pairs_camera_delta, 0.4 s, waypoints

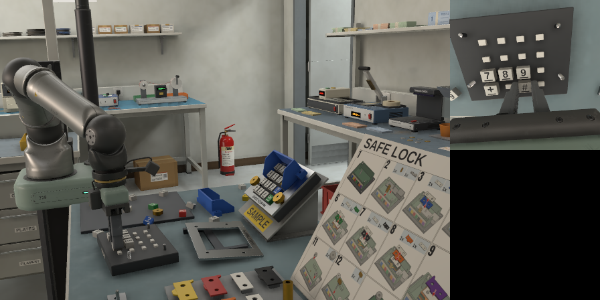R -225 186 980, 4 98 22, 40 18 -90, 20. Base. Camera 428, -3 -98 -21

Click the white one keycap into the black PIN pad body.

position x=+0 y=-1 z=+1 grip=+15 | base forward=+0 left=+0 turn_left=+0.0
